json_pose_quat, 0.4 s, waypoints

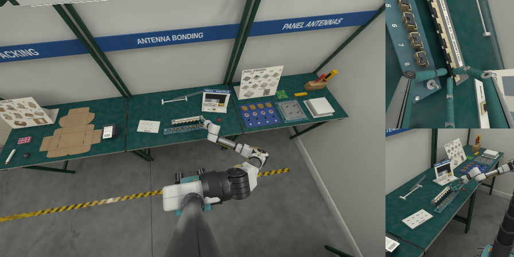R 616 -185 31, 66 22 -72, 61 -71 35, 15, tips 0 -14 199, 12 7 200, -12 7 199. Base. Camera 37 -18 1160, 41 -6 -91, -16 -99 0
{"arm": {"position": [0.616, -0.185, 0.031], "rotation": [0.039, 0.847, 0.377, 0.373], "gripper": 0.015, "thumb": [0.000, -0.014, 0.199], "index": [0.012, 0.007, 0.200], "middle": [-0.012, 0.007, 0.199]}, "base": [0.000, 0.000, 0.000]}

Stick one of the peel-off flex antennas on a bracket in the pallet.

{"arm": {"position": [0.617, -0.185, 0.030], "rotation": [0.035, 0.855, 0.385, 0.345], "thumb": [0.000, -0.013, 0.200], "middle": [-0.012, 0.006, 0.199]}}
